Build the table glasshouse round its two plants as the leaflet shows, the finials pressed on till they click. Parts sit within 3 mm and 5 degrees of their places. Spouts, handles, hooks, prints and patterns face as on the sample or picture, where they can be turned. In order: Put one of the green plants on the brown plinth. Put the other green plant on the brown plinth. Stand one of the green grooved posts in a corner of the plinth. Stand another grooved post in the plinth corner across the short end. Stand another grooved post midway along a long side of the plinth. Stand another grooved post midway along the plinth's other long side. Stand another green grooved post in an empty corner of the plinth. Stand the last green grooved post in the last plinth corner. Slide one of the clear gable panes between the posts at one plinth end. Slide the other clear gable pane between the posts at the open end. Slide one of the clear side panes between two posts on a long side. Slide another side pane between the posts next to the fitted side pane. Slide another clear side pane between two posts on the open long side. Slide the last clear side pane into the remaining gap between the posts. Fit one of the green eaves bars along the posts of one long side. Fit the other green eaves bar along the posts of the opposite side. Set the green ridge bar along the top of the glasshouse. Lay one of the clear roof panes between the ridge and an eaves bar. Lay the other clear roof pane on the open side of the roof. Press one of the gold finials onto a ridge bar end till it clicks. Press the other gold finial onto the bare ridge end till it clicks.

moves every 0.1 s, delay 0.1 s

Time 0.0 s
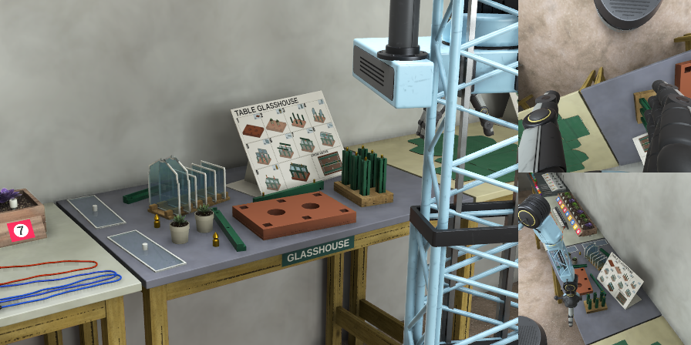C518 R634640772500600499401500487152t500408676i530590678m500590678r470590678e635461736

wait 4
R500499500e500501497
Re500501495
Re501502494
Re501501494
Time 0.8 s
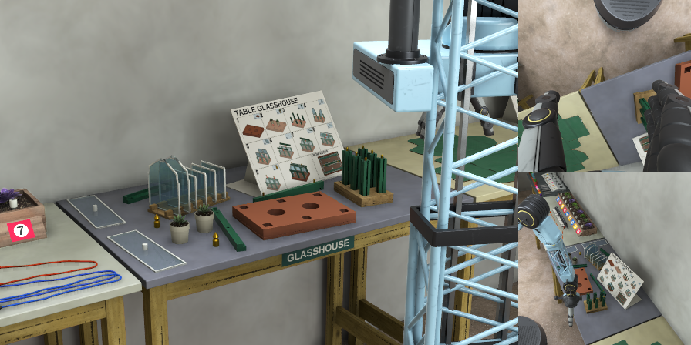C518 R634640772500600499401500487152t500408676i530590678m500590678r470590678e635461735

Re500502494
Re500502493
Re501503492
Re501503491
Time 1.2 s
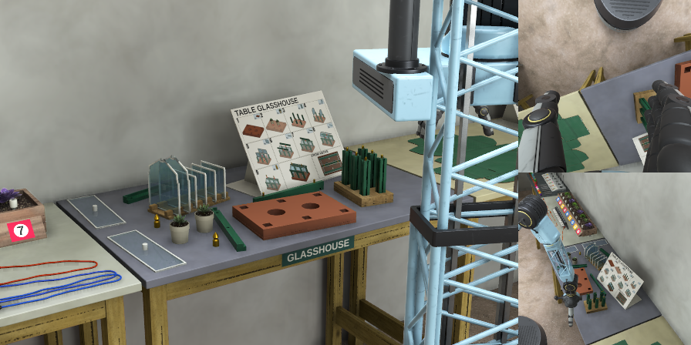C518 R634640772500600499401500487152t500408676i530590678m500590678r470590678e635462732

Re501503490
Re501504489
Re501504488
Re500505488
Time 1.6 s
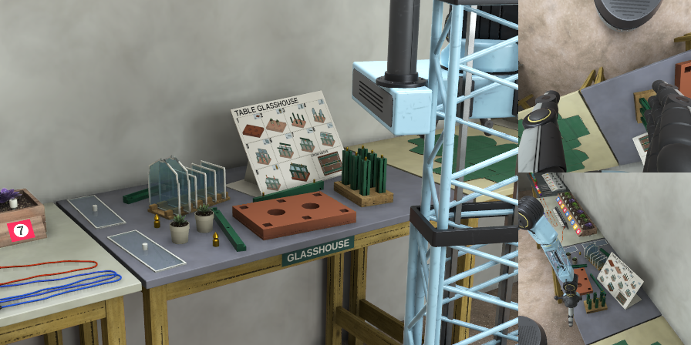C518 R634640772500600500401500487152t500408676i530590678m500590678r470590678e636464728

R500499500e500505487
Re500506486
Re500507486
Re500507485
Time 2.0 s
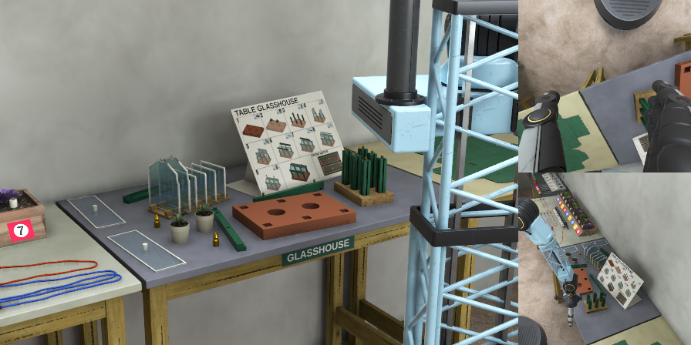C518 R634639772500600500401500487152t500408676i530590678m500590678r470590678e636466722

Re500508485
Re500508485
Re500508485
Re499509485
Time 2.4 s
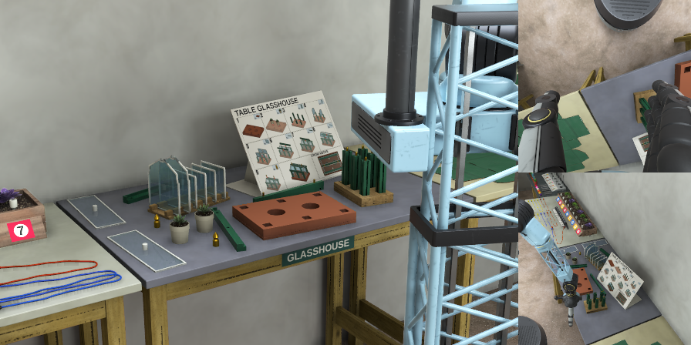C518 R634639772500600500401500487152t500408676i530590678m500590678r470590678e636469716

Re499509485
Re499509485
Re498509485
R500500500e498510485
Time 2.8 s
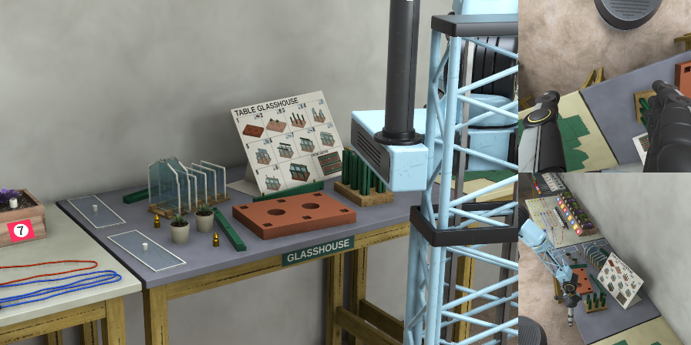C518 R634639772500600500401500487152t500408676i530590678m500590678r470590678e635473710

Re498510485
Re498511486
Re497511486
Re497511486
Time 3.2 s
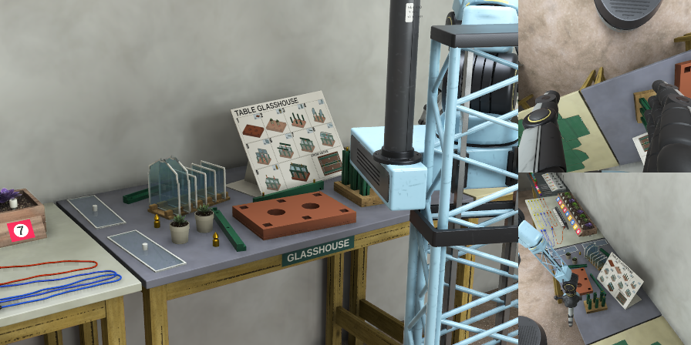C518 R634639772500600500401500487152t500408676i530590678m500590678r470590678e634477703

Re497511486
Re497512486
Re496513486
Re496513486
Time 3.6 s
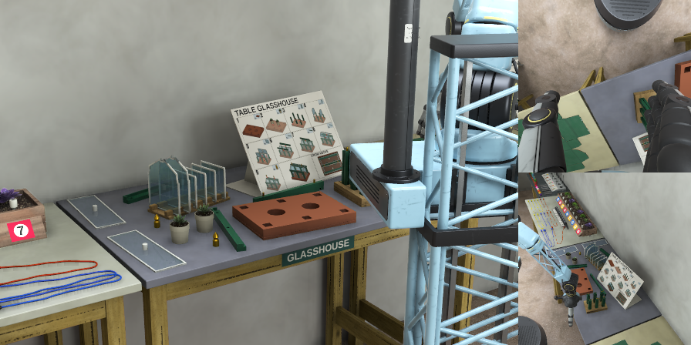C518 R634639772500600500401500487152t500408676i530590678m500590678r470590678e633482697

Re496513486
Re496513486
Re496514487
Re495514487
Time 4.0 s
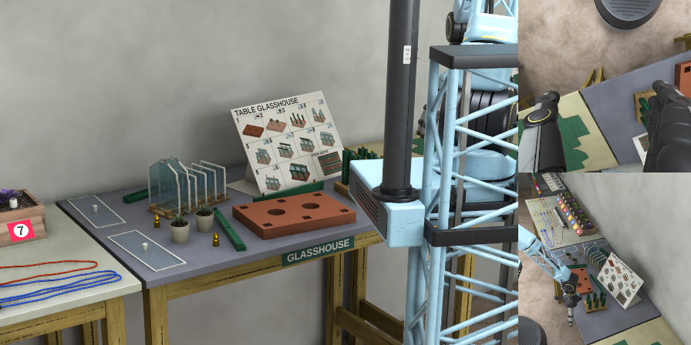C518 R634639772500600500401500487152t500408676i530590678m500590678r470590678e631488691

Re495515487
Re495515487
Re496514488
Re496512490
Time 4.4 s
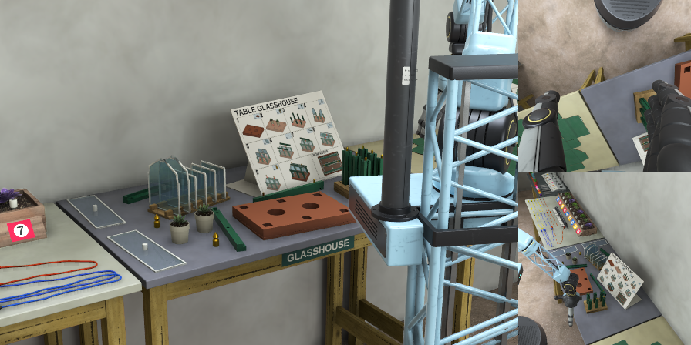C518 R634639772500600500401500487152t500408676i530590678m500590678r470590678e629494685

Re497511492
Re497510493
Re497509494
Re498508494
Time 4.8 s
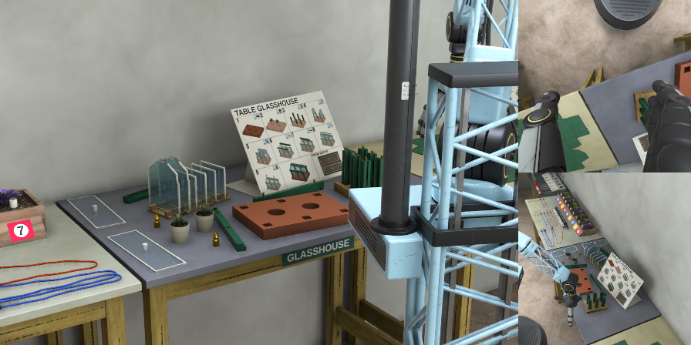C518 R634640772500600499401500487152t500408676i530590678m500590678r470590678e628499681

Re498507495
R500501499e498506496
Re499505497
hold
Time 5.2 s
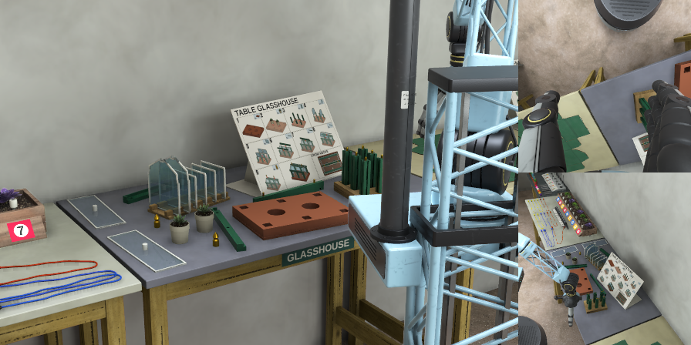C518 R634640772500600499401500487152t500408676i530590678m500590678r470590678e627502679

Re499504498
hold
hold
hold
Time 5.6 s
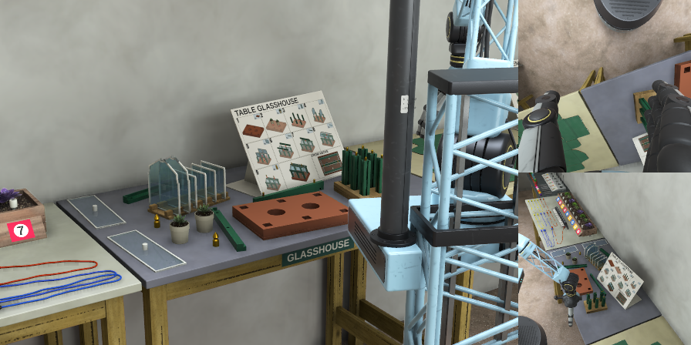C518 R634640772500600499401500487152t500408676i530590678m500590678r470590678e626504678

hold
R495500499t500502500i500498500m500498500r500498500
R487500498500501500500t500506500i500494500m500494500r500494500
R475502496500502500500t500509500i500491500m500491500r500491500
R464505493500503500500t500510500i500490500m500490500r500490500
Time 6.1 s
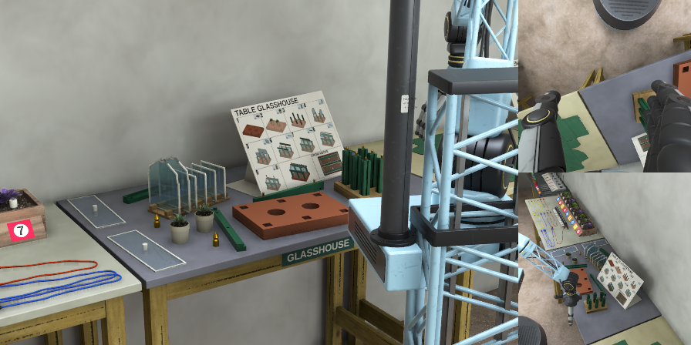C518 R632639771500600499401500488152t500410676i530587679m500587679r470587679e626504678

R453507492500504500500t500510499i500490499m500490499r500490499
R447508491500505501500t500508499i500490499m500490499r500490499
R445509490500505501500t500507500i500490500m500490500r500490500
R445510490500504501500t500506500i500490500m500490500r500490500
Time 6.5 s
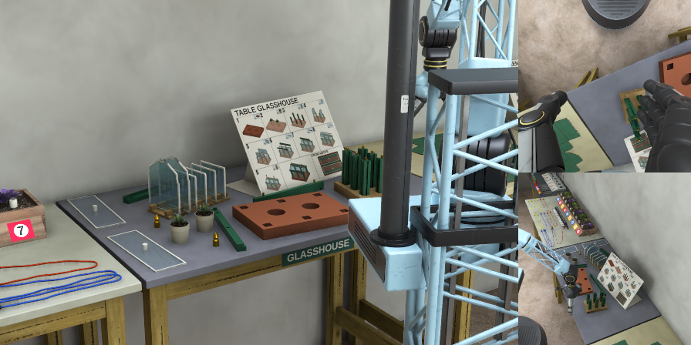C518 R613642768500600499400500494128t500422676i530573678m500573678r470573678e620503677

R445510490500504501500t500507500i500489500m500489500r500489500
R445510490500505501500t500508500i500489500m500489500r500489500
R445510490500505501500t500508499i500489500m500489500r500489500
R445510490500504501500t500509499i500488500m500488500r500488500
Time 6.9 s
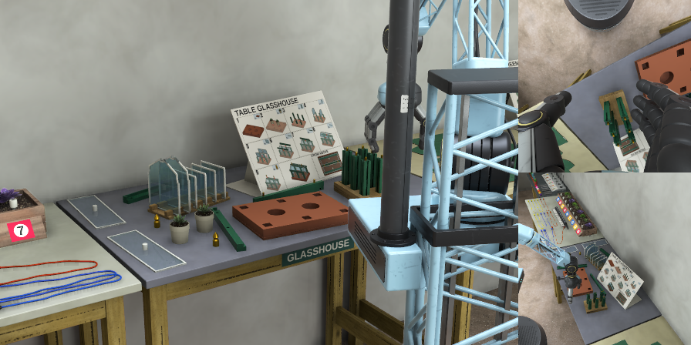C518 R590646763500600500400500501108t500430676i530561678m500561678r470561678e613503678

R445510490500504501500t500509500i500488500m500488500r500488500
R445510490500505501500t500510500i500490500m500490500r500490500
R445509490500505501500t500510500i500495500m500495500r500495500
R445510490500504501500t500510500i500497500m500497500r500497500
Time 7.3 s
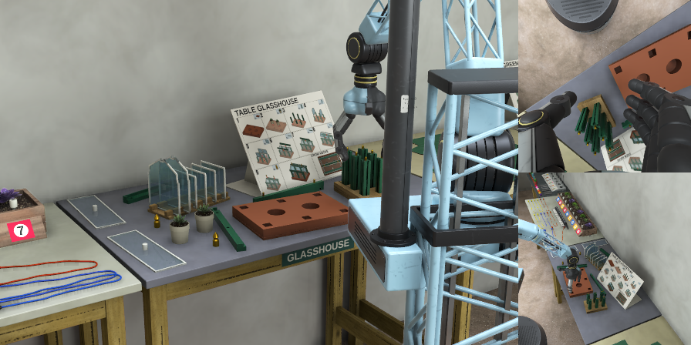C518 R566651759500600500400500508084t500440676i530547678m500547678r470547678e606504683

R445510490501504501500t500510500i500498500m500498500r500498500
R445510490501505501500t500502500i500498500m500498500r500498500
R445510490500505501500t500513499i500491499m500491499r500491499
R445509490500504501500t500502500i500499500m500499500r500499500
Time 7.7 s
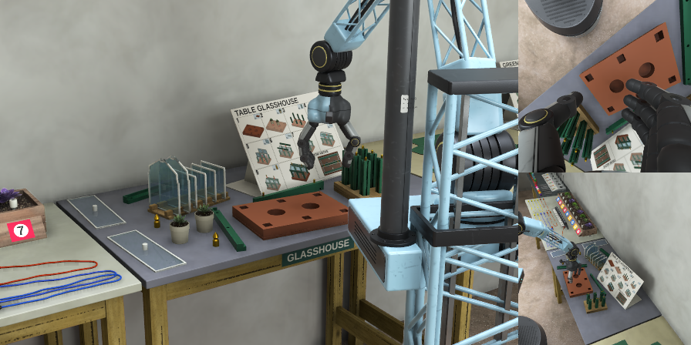C518 R543655754499600500401499515071t500450676i530544678m500544678r470544678e597507688

R446510490500504501500t500501500
R445509490500505501500t500499500
R445510490500505501500t500501500i500502500m500502500r500502500
R446510490500504501500
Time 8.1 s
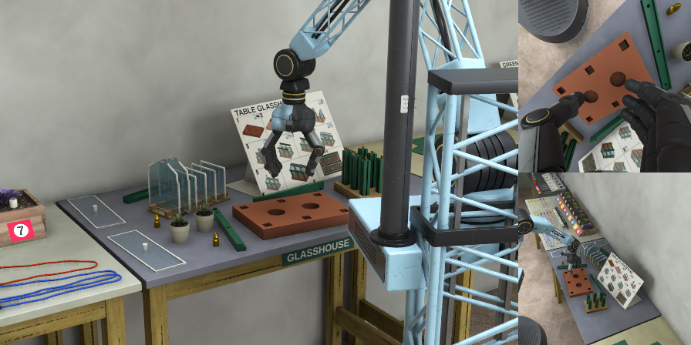C518 R519659750499600500402499522066t500453676i530542678m500542678r470542678e584512694

R446510490500504502500
R446509490500505502500
R445510490501505501500
R446510490501504501500
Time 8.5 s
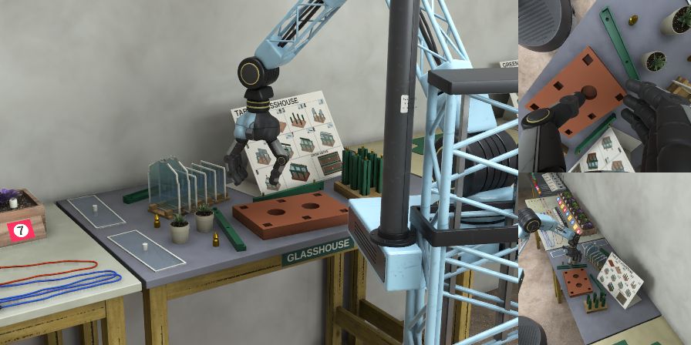C518 R496663745498600500404498529066t500454676i530543678m500543678r470543678e571518698

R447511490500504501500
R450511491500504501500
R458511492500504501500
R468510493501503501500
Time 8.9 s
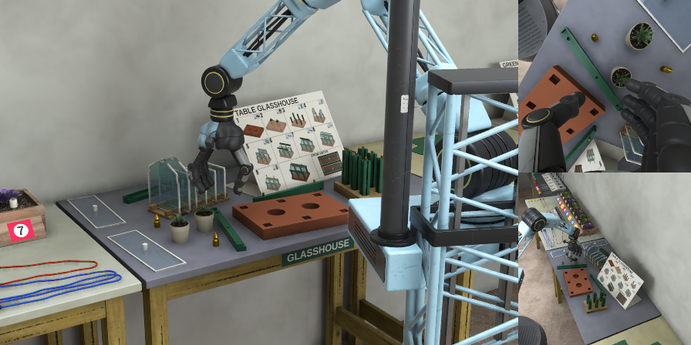C518 R473668741498600500406498535066t500454676i530543678m500543678r470543678e555527700

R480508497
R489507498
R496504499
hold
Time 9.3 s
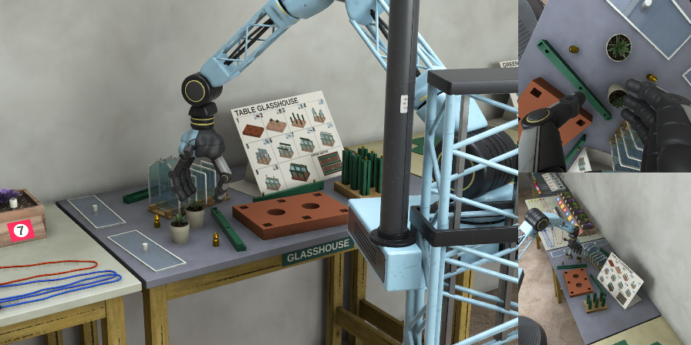C518 R463672739498600501407498537066t500454676i530543678m500543678r470543678e547532700

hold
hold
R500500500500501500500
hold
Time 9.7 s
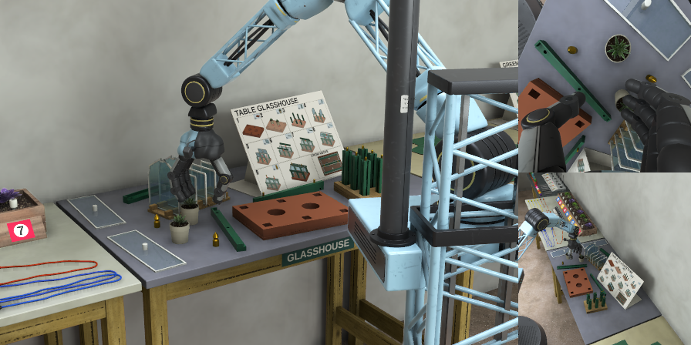C518 R463672739497600501407497537066t500454676i530543678m500543678r470543678e547532700

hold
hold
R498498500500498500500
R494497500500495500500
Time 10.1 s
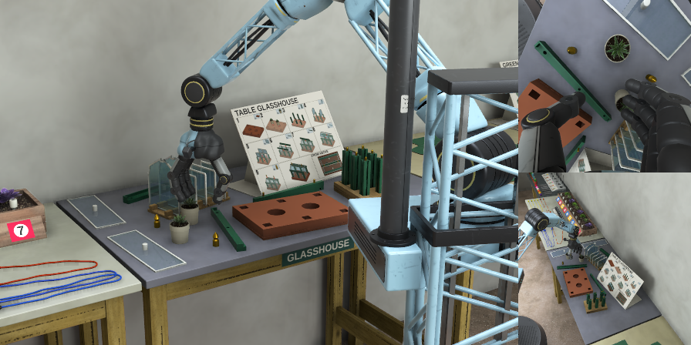C518 R463672739498600501408497538066t500454676i530543678m500543678r470543678e547532700

R488496499500492500500
R483497498500488500500
R479497498500485500500
R476497499500483500500
